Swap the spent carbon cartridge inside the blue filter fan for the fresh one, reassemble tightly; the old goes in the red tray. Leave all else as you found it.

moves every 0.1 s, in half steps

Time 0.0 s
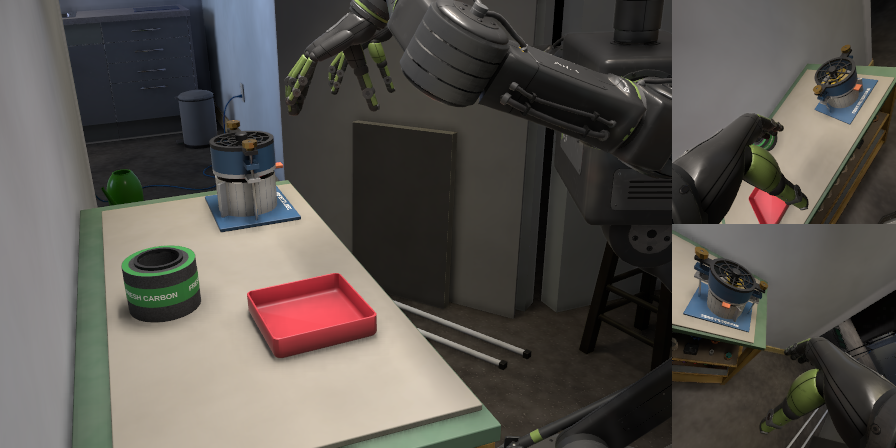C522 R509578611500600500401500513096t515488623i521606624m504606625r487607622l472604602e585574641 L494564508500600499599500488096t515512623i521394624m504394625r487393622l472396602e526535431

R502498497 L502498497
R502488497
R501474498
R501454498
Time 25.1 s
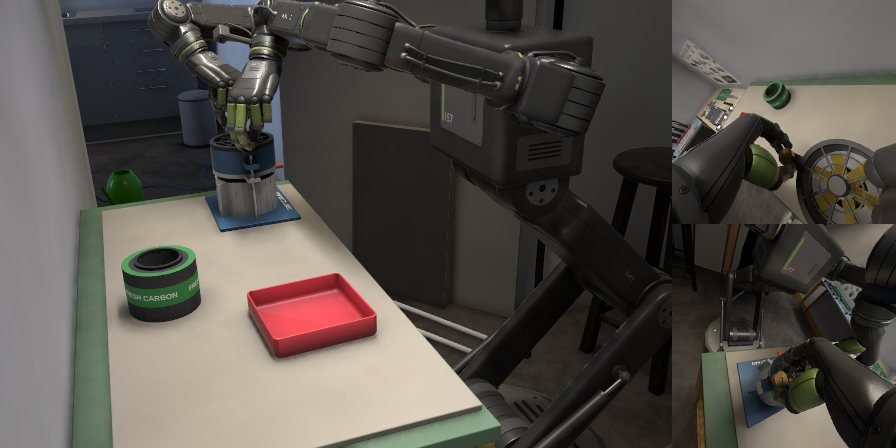C522 R442585582501600498592499462019t517531624i524566626m506564626r490542557l478542552e475549635 L456586544498600500531501595019t515470624i524436625m506436625r490457556l478458551e507538504

R502494501503470502500t500496500i499502499m500502499 L506498501499470497500t500503500i500497500m500497500r500501501
Rt500495500i500503499m500504499 Lt500504500i500496500m500496500
Rt500496500
L505498499501500498500
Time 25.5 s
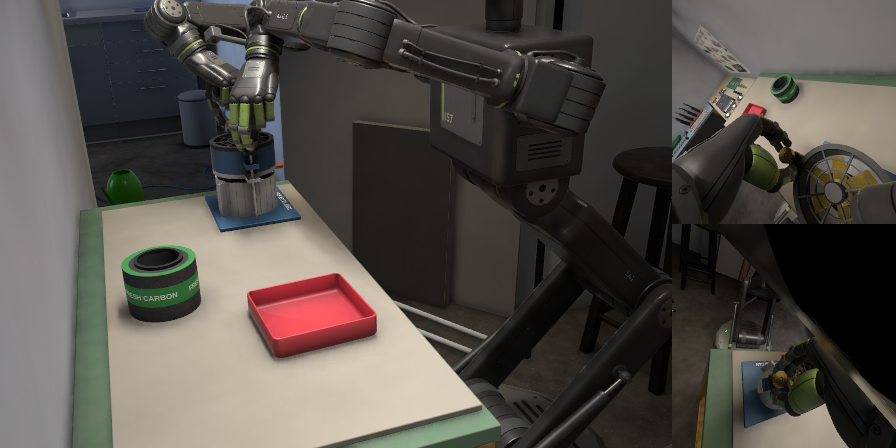C522 R442585582500600499595500470027t516526624i524570625m506568625r491540558l478541553e474548631 L456586544499600499522501598027t515474624i524432625m506431625r490459557l478458551e507538508

Lm500501500
R505500496 L504496493m500501500
R508502495 L505496491i500501500
R508500495500512500500m500501500r500500501l501500501 L505496491500512500500t500501500r500500501l500501501
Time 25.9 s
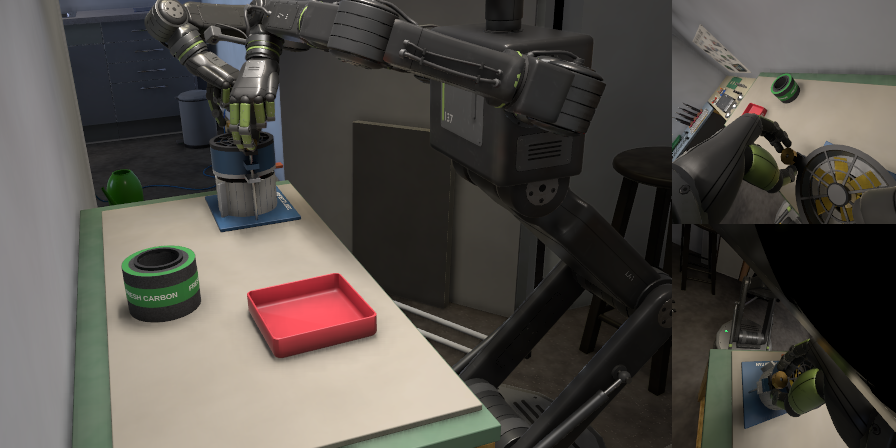C522 R443585582500600500595500469028t516526624i524570625m506568625r491540558l478541553e474548631 L457585543500600500523500597027t515474624i524432625m506432625r490459557l478459551e507538507

R504498498500530500500t499499500r499499502l500500503 L505496496500530500500i500499500m500499500r500500503e504486477
R503498499502560501500m500501500r499501505 L503496499500560500500r500501503l501502505
R504498500502590501500r499500504l500500503e531500581 L503496499500590500500t500501500m501498500r500501507l501501504
R504496500500608500500t499499500r500499503 L503498499502606501500t500501501
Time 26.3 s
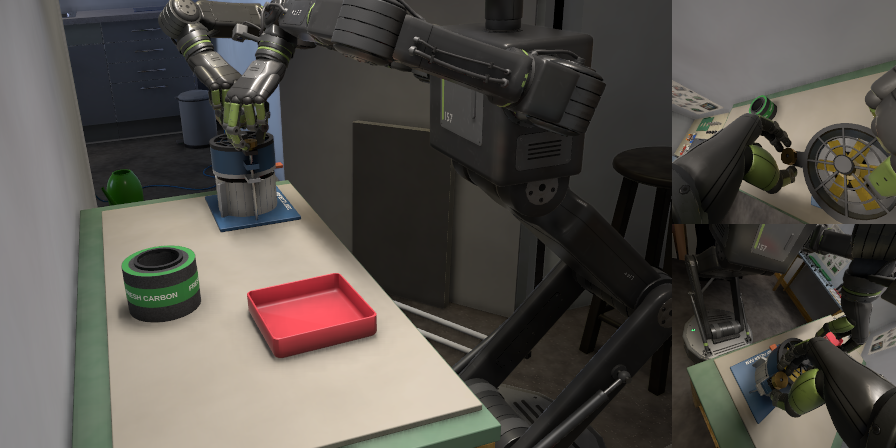C522 R443586582500600501567501426029t516525624i524570625m506569625r490540563l478540556e478548642 L456585543501600499568500573030t515475624i524431625m506431625r490460563l479461556e509535496

R504494500500614500500r500500502l500500502 L504496500501612503500r500500504l500500502e522502399
R503496499499614502500r500500502 L504496500501612503500r500500502
R503496499499612502500r500500502l500500501e559490577 L504498498502612501500l500500502
R503496499499604502500r500500502e554478558 L501500498500604500500r500500501
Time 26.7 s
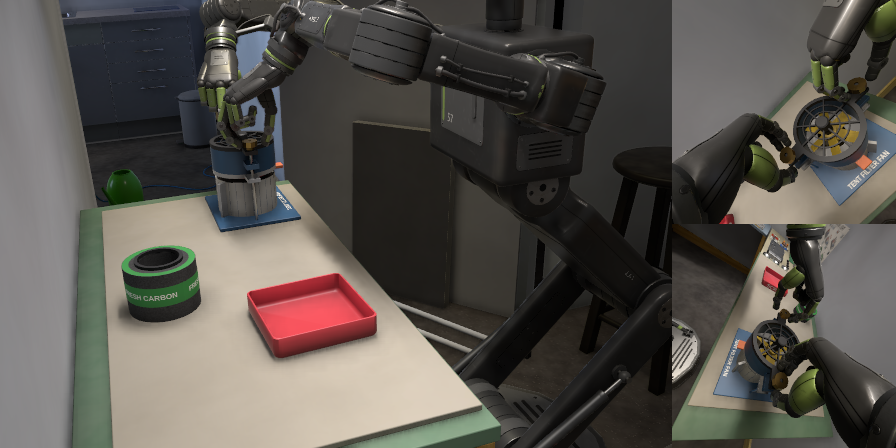C522 R443585582500600500491500400030t515524624i524570625m506569625r490540565l478540558e489547660 L457586543500600499600500499031t514476625i524431625m507430625r490460566l478461558e514538475

R503496499500596500500l501499501 L499498497500594500500l501500502
R503498499500590500500 L499496497502588501500
R503498499500588500500e522472510 L499498497502586501500e505544468
R503496499500588500500l500499501 L501500498502586501500
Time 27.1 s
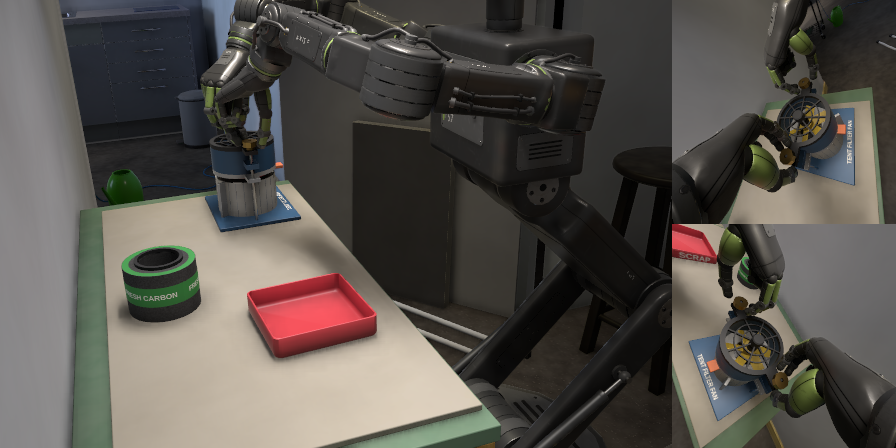C522 R443585582500600500431500427030t515524624i524570625m506569625r490540566l479540559e496542666 L457585544500600499578500438031t514476625i524431625m507430625r490460566l479461559e516547465

R503496499502590501500 L501498498502588501500
R501498498502592501500 L501500498499590502500
R502496497501596503500e470476452 L501500498499596502500
R504496498502604501500 L503500499499604502500
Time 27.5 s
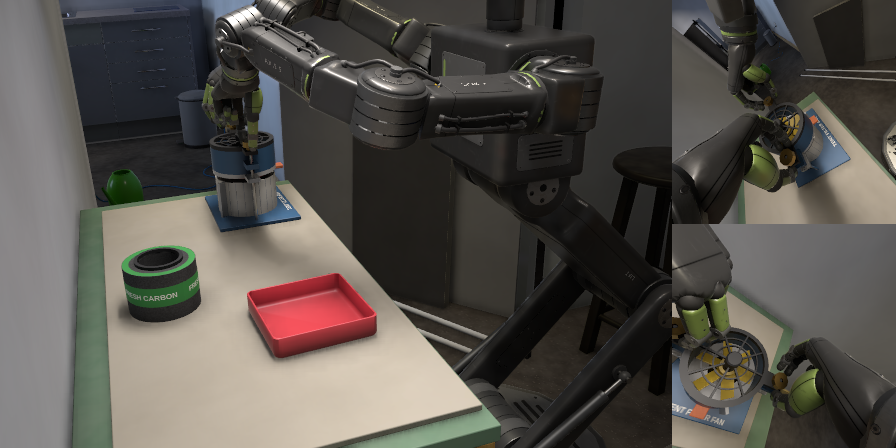C522 R443585582500600500401500488030t515524624i524570625m506569625r490540566l478539560e494536660 L456586543500600499521499402031t514476625i524431625m507430625r490460566l479461559e512557469

R503498499500598500500t500503500i500496500m500496500 L504498500502598501500t501494500i500504501m500504501
R503496499501572503500 L504498500502572501500
R504498498502538501500i500496500m500496500 L503498499499538502500t500494500i500505500m500505500
R504496498500500500500t500502500i500496500m500496500 L503496499499500502500t500498499i500502499m500501499
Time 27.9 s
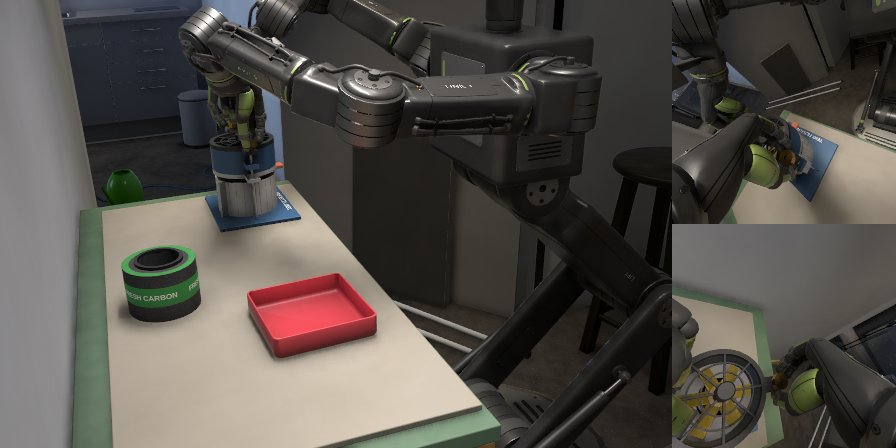C522 R443585582499600500405499530023t515527624i524566625m506565625r490540566l478539560e488530649 L457586544500600500478500403023t516473625i524436626m507435626r490460566l479461559e506559481

R503498499499462497500t500503500i500496500e512512530 L503498499499462502500t500492498i499504499m500503499r500500499l500500499
R503498499499424497500m500501500 L501498498497424501500t501484495i499506498m499506497r500500497l500500497
R503498499500400500500t500501500i500499500m500499500 L503496499500400500500t502480494i499508498m499508497
R503498499499398502500t501509498i499495498m500495498r500501498l501501498 L503496499502398501500t502486496i499506498m499506498r500500497l501500497e537466438
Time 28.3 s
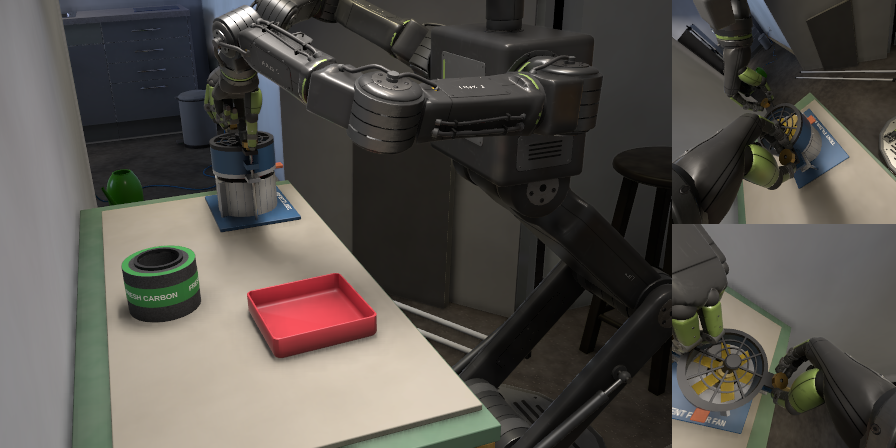C522 R443585582500600500404500474021t516528624i524564626m506564625r490540566l478539559e493537659 L457586544500600499535499406019t515470624i524437625m506435625r490460563l479461557e511558470

R503498499498404499500t501517495i499491497m500490496r500500497e524540546 L503496499502404501500t502485496i499507498m500507498r500500497
R503498499498408499500t501519494i498490497m500490496r500500497l501500497 L503496499501410498500t502483495i499508498m500508497r500500497l501499498
R501498498497410501500t501519494i498489497m500489496r500500497l500500498 L504496498501410498500t502481493i498509497m500509496r500500497l500500498
R501498498497410501500r500500497l500500498 L504496498501410498500i498509497r500500497l500500498e500464516
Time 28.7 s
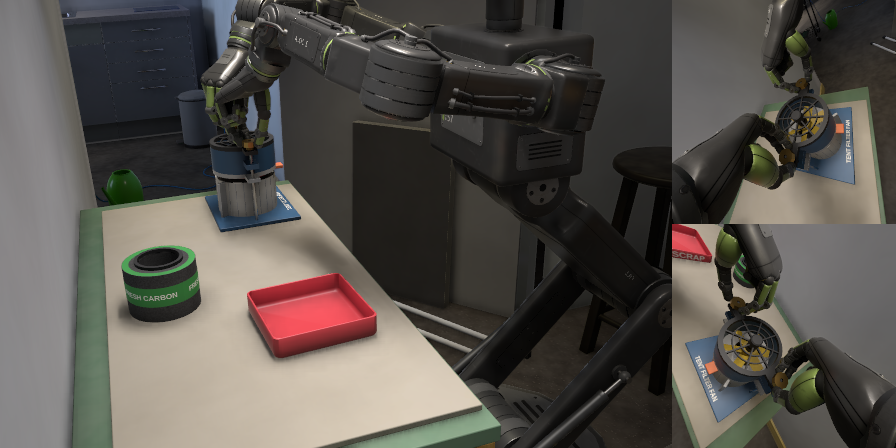C522 R443585582500600500441500419018t516530624i524563625m506562625r490540562l479540556e496545666 L457586544500600499586499448018t515469624i524437625m506435625r490460560l479460554e516547465

R503498499500408500500r500500497l501501498 L504496498500408500500t503482494l500500498
R504498498500404500500r500500497l501501498 L504496498500404500500m499510496r500499498l500499498
R504498498498398499500 L504496498500398500500
R504498498498390499500t500518494r500501497l500500498 L505496496501390498500
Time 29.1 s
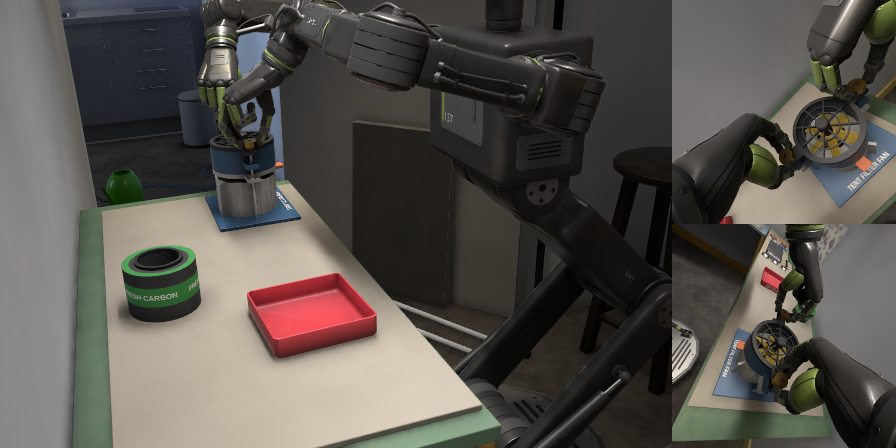C522 R443585582500600500510500400018t516530624i524563625m506563625r490540559l479541554e489549661 L456586544499600500598501518018t516468624i524436625m506435625r490459558l479459552e513540475

R502498497500388500500e443506420 L503496495499388497500t501483494i498511496m500510496r499499499l500499499
R502498497500386500500l500500498 L504498493499386497500
R502498497499388502500e451496399 L506496494499386497500e479496602
R502498497500394500500t500514496i499492497m500492497r500501499l500501499 L506496494499392497500t500486496i499508498m500507498r500499499e484506598
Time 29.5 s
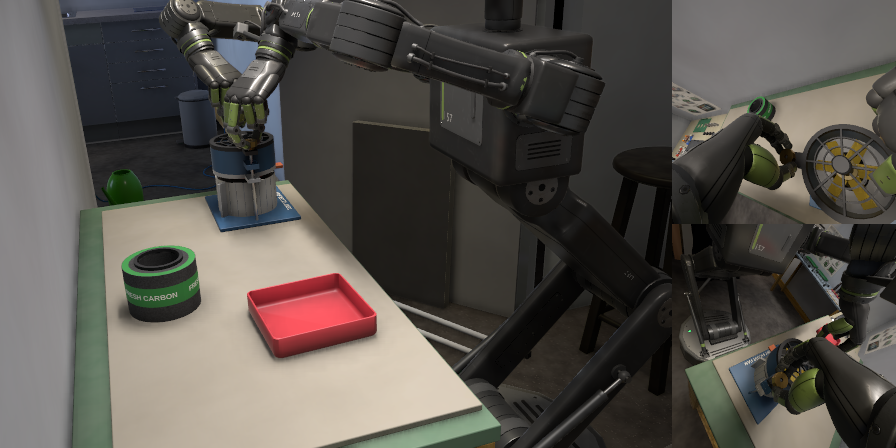C522 R443585582500600499580499440018t516530624i524563625m506563625r490541557l479541552e478550643 L456585544499600500553500585018t517470624i523437625m506436624r490459557l478458551e508537495

R502496497502418501500t500505499i500497499m500497499r500501500l500500501 L508496495498418499500t500495499i500502500m500502500r501500500e490508576
R502498497502450501500t500499500i500501500m500501500r500500501 L508498495499450497500t500501500i500498500m500498500r500500501e499498548
R504498498502490501500t500497500i499503500m500503500 L508498495499488497500t500502500i500496500m500496500e504490516
R503498499502526501500t499495500i499505500m500505500r500499500 L506498497501526498500t500502499i500495500m500495500
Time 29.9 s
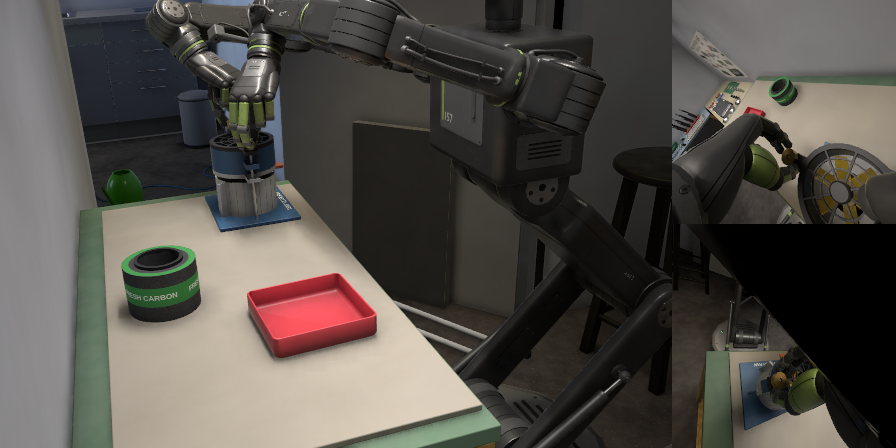C522 R443585582501600499593499463023t516527624i524566625m506565625r491541558l478541553e474549632 L457585543500600499529501596025t517474624i524434625m506433625r490459557l478458551e507536505

R502498501503568502500i500504500m500504500 L504498498501566498500i500497500m500497500
R503498499502596501500t499499500i500503500m500503500r500499501l500500501e534502588 L503498499500596500500
R504496500501610503500t499500500m500502500r500499504l500500503 L503498502502608501500
R504496500501612503500 L505496503502610501500t499501500r500501501l500501501e522506404
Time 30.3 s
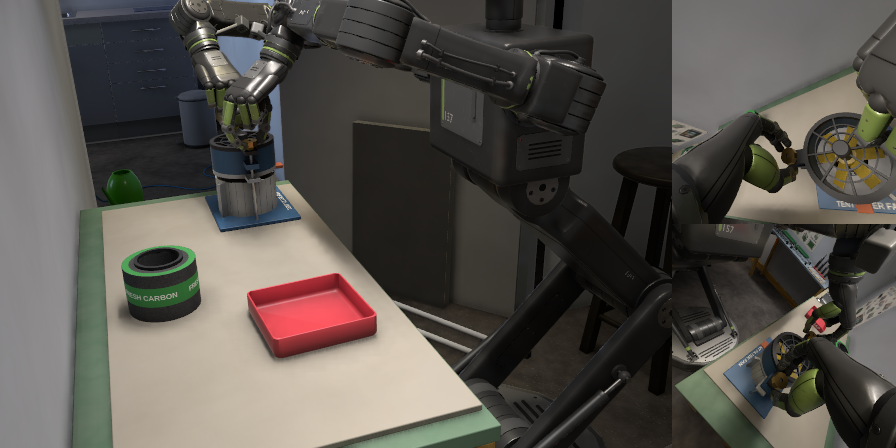C522 R443585582500600501547501412030t515525624i523570625m506569625r491540560l478540555e481549648 L457585543500600500584500554027t517474624i524432625m506431625r490459557l478458551e510535490

R504496500500614500500t500499500r500499503l500500503 L504498500500612500500i500499500r500500502l500501503
R503498499500612500500r500500502e557490573 L503498499500610500500t499502501r500501506l500501503
R503498499499604502500r500500502l500500502e552476554 L501498498502602501500
R503496499499594502500r499501504l501499503 L501498498502594501500m500499500r500501503l500500502
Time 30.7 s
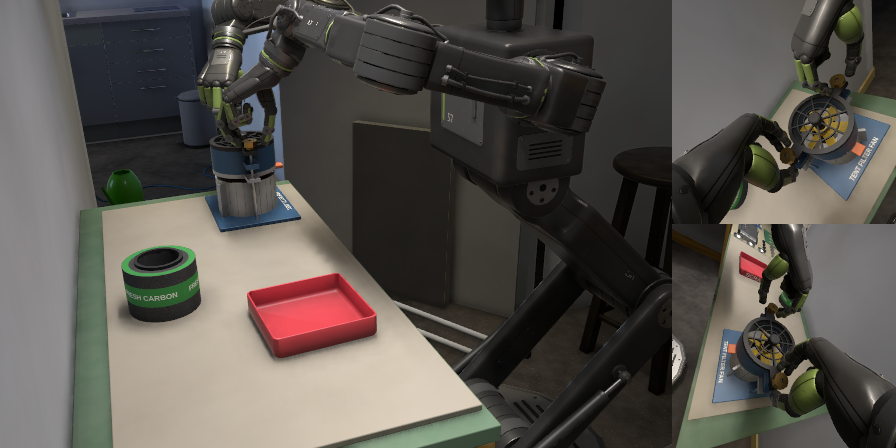C522 R443585582500600500470500405031t515524624i523570625m506570625r491539563l478540557e492547663 L457585543500600499598500478030t516476624i524431625m506431625r490460563l478460554e515540471

R503496499499590502500 L501498498502590501500t499500500r500500502e511542458
R503496499500590500500 L499498497502588501500r500500502l500500502
R503498499500592500500 L499498497502588501500
R502498497502592501500e494460478 L501500498500590500500r500500501l501500502
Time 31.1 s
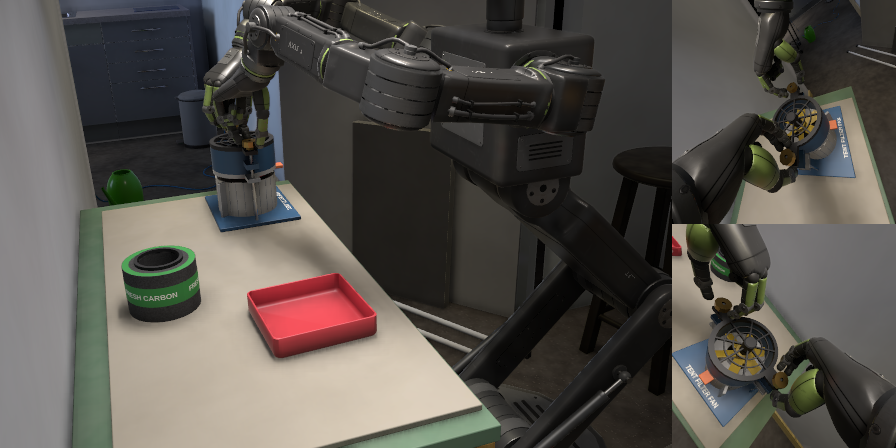C522 R443585582500600500418500443031t515524624i523570625m506570625r490540566l479539559e496542666 L457585544500600500564500423031t515476624i524431625m506430625r490460565l478460556e516550465

R501496498502592501500 L501500498500592500500r500500501e475556527
R501496498500600500500 L501500498499598502500l500500502
R503498499500606500500i500499500m500499500e469444423 L503500499499606502500t500499500l500501502
R504496498502592501500t500504500i500495500m500495500 L503498502502594501500t500495500i500504500m500504500
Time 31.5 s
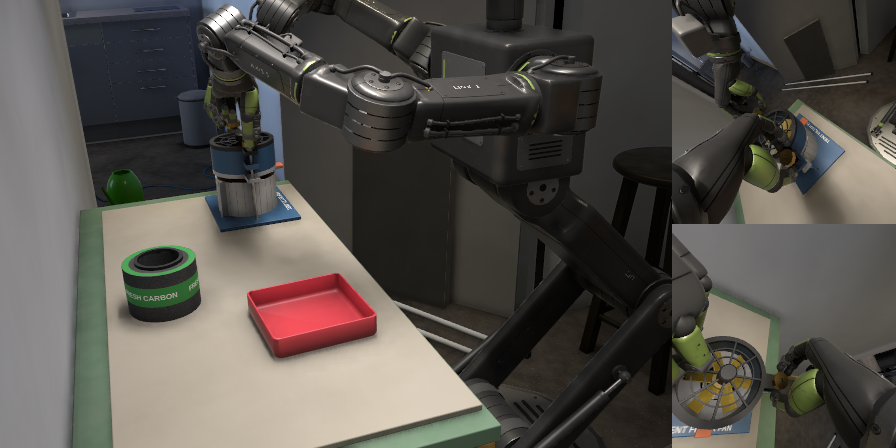C522 R443585582500600499401500512030t515524624i523569625m506569625r490540566l479539559e492531655 L456585544500600500496500400030t515475624i524431625m506430625r490460566l478460559e509559474

R504494498502564501500 L504498500502564501500l501501501
R504498498502526501500i500495500m500495500 L504498498499524502500t500495500i500504500m500504500
R503498499500488500500t500499500i500499500m500499500 L503496499499488502500t500501500i500504501m500504501
R503498499500450500500t500505499i500497499m500498499r500500499l500500499 L503498499499448502500t500499499i500501500m500501500
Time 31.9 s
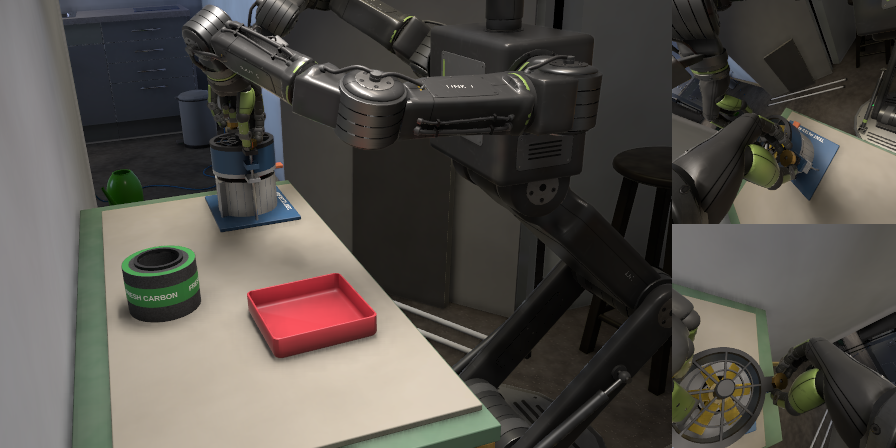C522 R443585582500600500402500522023t515526624i523564626m506564625r490540566l479539559e490528649 L457585544500600500487500401023t515473625i524436626m506435626r490460566l479461559e507559480

R503498499498414499500t501514497i499494498m500494497r500500497l500500497e528540570 L501498498500414500500t500492498i500501499m500501499e533490429
R503498499498398499500t502520494i499490497m500491496 L502498497500400500500t501484496i499504498m500505497r500500497l500500498
R503496499500400500500r500500497l501500497 L504496498500402500500t503478493i498509497m500508496
R501496498499404502500t501518494i499488496m500491497r500500497 L504496500503404499500t503481494r500500497l501500497
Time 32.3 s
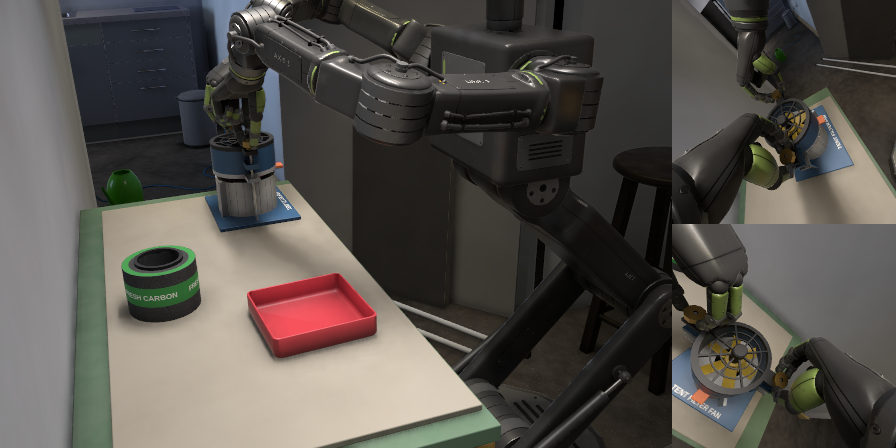C522 R443585582500600501412501453018t516530624i524564625m506562624r490540562l479540556e495538663 L456586543500600499555499416019t514469624i523436625m506436624r490460563l479461558e514555467

R501496498497408501500l501501498 L504496500503408499500i499511497m499509497r500500497
R503496499498410499500r500500497l500500498 L504496500503410499500r500500497l501499498
R504498498498410499500l500500498 L504496500500410500500m500509497r500500497l500500498
R504498498497410501500i497489497r500501497l500500498 L504496498500410500500t504482494r500500497l500500498
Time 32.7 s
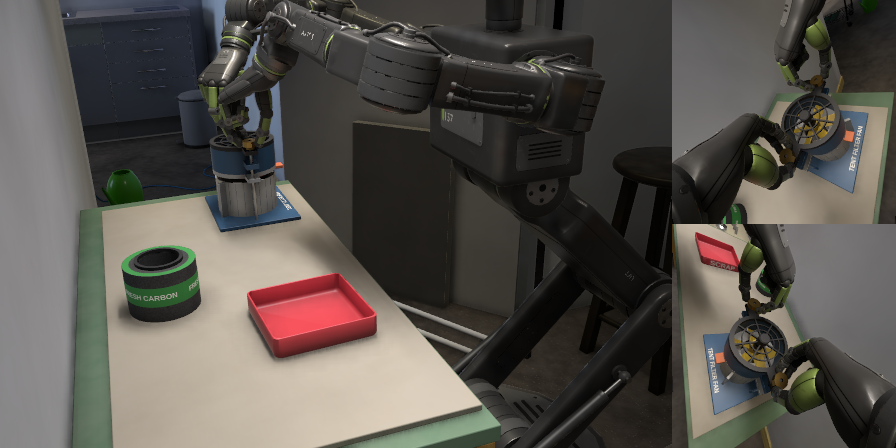C522 R443585582501600500460500408018t516530624i525563625m506562625r490540559l479540553e495546666 L456586544500600500595500468018t514469624i525437625m506436625r490460560l479461555e516545467

R504496498499406502500 L504496498501408498500
R504496498500398500500r500501498l500501498e455508450 L504496498499398497500r500499498l500499498
R504498498500390500500 L504496498499390497500
R503496499499386502500 L504496498498386499500
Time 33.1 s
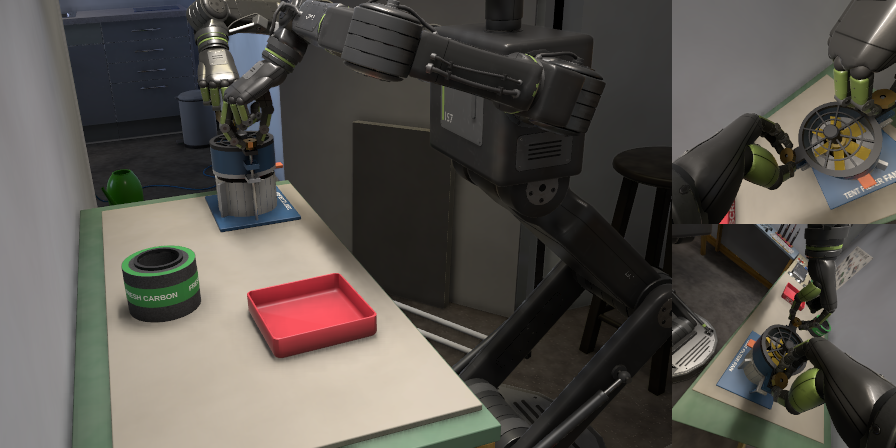C522 R443585582500600500534500406018t516530624i524563625m506562625r490541557l478541551e486548656 L456585543500600500591500542018t516469624i525436625m506436625r490459558l479460552e512538481

R501498498497388501500t500518494r500501499l500501499e446502407 L504496498498388499500t501482494r500499499l500499499
R502498497500388500500 L505496496498386499500
R502498497500396500500t500512497i499492498m500494498 L505496496500396500500t500488497i498507498m500505498e484508593
R502496497500424500500t500503499i500498499m500499499l500499500 L506498494500424500500t500497500i499502500m500501500l500501500e493506568
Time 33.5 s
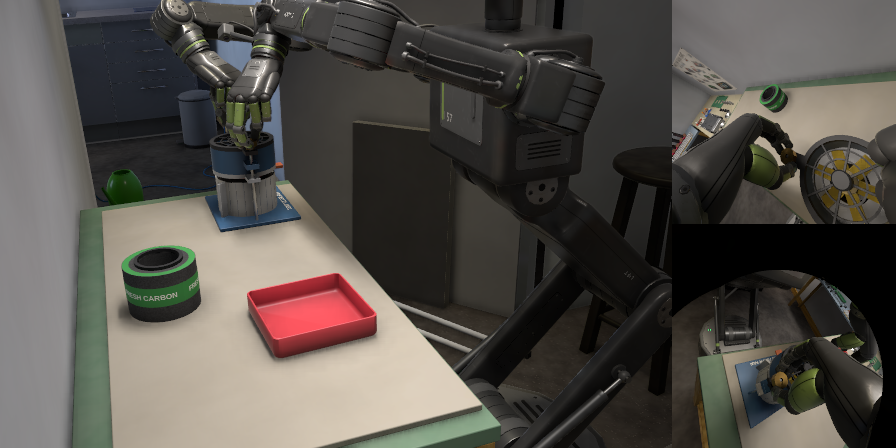C522 R443585582501600499590499457018t517530624i524564626m506562625r490542556l478542551e476549636 L456585544499600500535500594019t516470624i525436625m506437624r490459557l478459552e507538501

R504496498502456501500t500498500i500501500m500502500r500499501l500499501 L506496494500454500500t500501500i500498500m500498500r500501501l500501501e500496544
R504498498502480504500t499496500i499503500m500504500 Lt500502499i500496500m500496500e500496523
R503498499t499496500i499504500m500505500 L504498498500494500500t500502499i500496500m500495500
R503498499502500501500 L501500498501500498500m500497500
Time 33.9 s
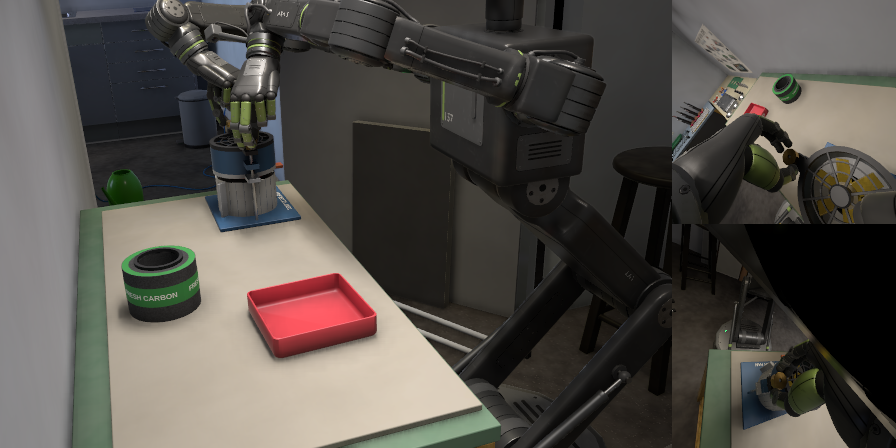C522 R443585581500600499595500470027t517526624i523568626m506567625r490541557l478541552e474549631 L457585543500600499521501598027t517474624i525432625m506432625r491460558l478460553e507537506

Rt499499500i500503500m500503500r500500502l501500501 Lt500501500
Rt499499500r500498503l501499504
R503498499500500500500r500500505l500499503
Rt499499501r500500504l500499505
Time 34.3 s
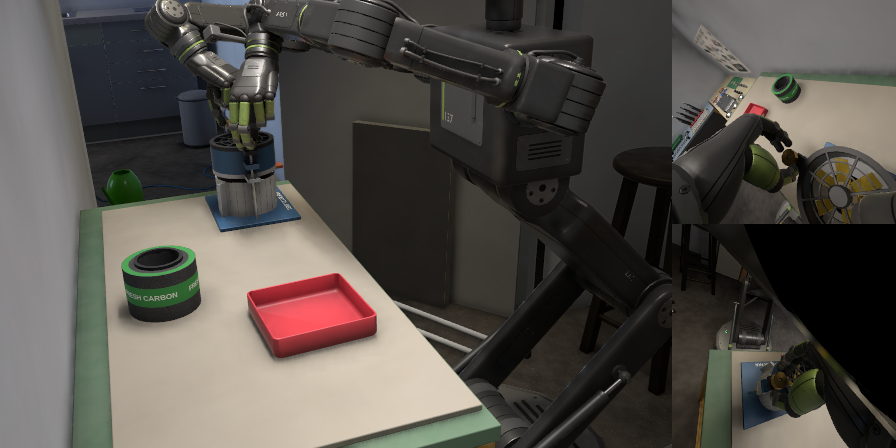C522 R443585582500600500595500470030t516524624i523570626m507569625r490540561l478540555e474549631 L456585543500600500522500598028t517475624i525432625m506432624r491460558l478460553e507537507

R503498499500510500500 L504498498500512500500t499500500i500499500m500499500r500500502l501500502
R503498499500528500500r500500502l501499504 L504498498500528500500
R503498499502558501500r500500502l501500502e517498550 L503498499501556503500t499501501i499499500m500499501r500499504l501502503e509484454
R504498500502588501500r500500502 L503496499501588503500r500500504l501502503
